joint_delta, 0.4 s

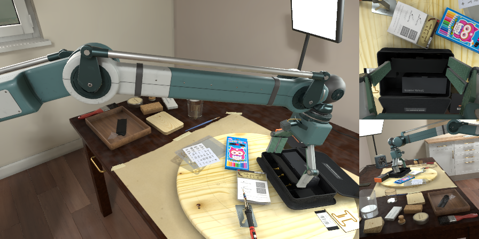R joints -15 77 99 0 102 -1, 1148 293 80, -20 -6 -98, -27 96 0, 164. Torso joints 128. Camera 849 -392 684, -9 84 -53, 99 10 0

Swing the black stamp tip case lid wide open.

R500388603499439500500
